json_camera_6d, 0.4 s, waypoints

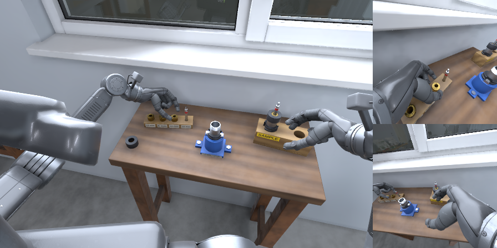R 252 25 530, -60 33 73, 41 -65 64, 60, tips 15 9 124, 24 84 125, 6 84 125, -10 41 66, -21 39 59. L -48 -40 793, 60 76 25, -52 61 -60, 22, tips 15 -21 124, 15 -72 125, 6 -43 74, -10 -40 66, -22 -39 59. Camera 586, -2 -71 -71
{"right": {"position": [0.252, 0.025, 0.530], "rotation": [-0.682, -0.684, -0.258, 0.411, -0.651, 0.638], "gripper": 0.060, "thumb": [0.015, 0.009, 0.124], "index": [0.024, 0.084, 0.125], "middle": [0.006, 0.084, 0.125], "ring": [-0.010, 0.041, 0.066], "little": [-0.021, 0.039, 0.059]}, "left": {"position": [-0.048, -0.040, 0.793], "rotation": [0.608, -0.224, -0.762, -0.522, 0.611, -0.596], "gripper": 0.022, "thumb": [0.015, -0.021, 0.124], "index": [0.015, -0.072, 0.125], "middle": [0.006, -0.043, 0.074], "ring": [-0.010, -0.040, 0.066], "little": [-0.022, -0.039, 0.059]}}

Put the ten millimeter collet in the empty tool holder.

{"right": {"position": [0.252, 0.025, 0.529], "rotation": [-0.683, -0.683, -0.259, 0.411, -0.652, 0.637], "gripper": 0.060, "thumb": [0.015, 0.009, 0.124], "index": [0.024, 0.084, 0.125], "middle": [0.006, 0.084, 0.125], "ring": [-0.010, 0.041, 0.066], "little": [-0.021, 0.039, 0.059]}, "left": {"position": [-0.048, -0.029, 0.804], "rotation": [0.609, -0.224, -0.761, -0.520, 0.612, -0.596], "gripper": 0.015, "thumb": [0.015, -0.026, 0.124], "index": [0.015, -0.067, 0.125], "middle": [0.006, -0.044, 0.075], "ring": [-0.010, -0.040, 0.067], "little": [-0.021, -0.039, 0.059]}}
